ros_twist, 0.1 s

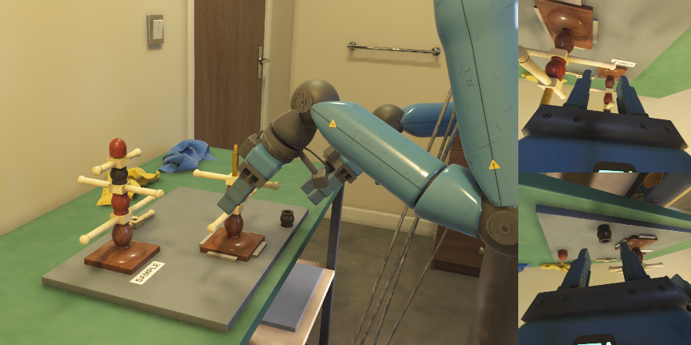R 287 -105 94, 61 36 -71, -51 86 0, 48. L 366 152 158, 59 -1 -81, 1 100 0, 42. Base. Camera 66 898 480, 31 -90 -32, -94 -34 4

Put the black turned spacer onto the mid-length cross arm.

right_twist: {linear: {x: 0.002, y: 0.006, z: -0.007}, angular: {x: 0.00, y: -0.01, z: -0.03}}
right_gripper: {position: 0.048}
left_twist: {linear: {x: -0.103, y: 0.148, z: -0.107}, angular: {x: 0.03, y: 0.03, z: 0.03}}
left_gripper: {position: 0.042}
cmd_vel: {linear: {x: 0.000, y: 0.000}, angular: {z: 0.00}}
